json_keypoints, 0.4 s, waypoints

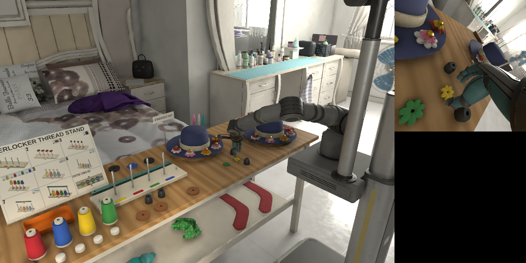R 486 180 47, 0 -1 -100, 50 -87 1, 50, tips 13 8 105, 20 71 105, 5 71 105. Base. Camera -484 1195 784, 72 -56 -40, -62 -78 -2
{"arm": {"points": [486.5, 180.4, 166.8, 469.1, 209.9, 46.6, 503.9, 149.2, 47.1], "thumb": [12.7, 8.1, 104.8], "index": [20.0, 70.7, 105.5], "middle": [5.4, 70.7, 105.2]}, "base": [0.0, 0.0, 0.000]}

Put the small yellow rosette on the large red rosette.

{"arm": {"points": [485.1, 180.0, 132.4, 467.8, 210.3, 12.4, 503.3, 149.8, 12.5], "thumb": [12.9, 8.2, 104.8], "index": [20.0, 70.9, 105.5], "middle": [5.4, 71.1, 105.3]}}
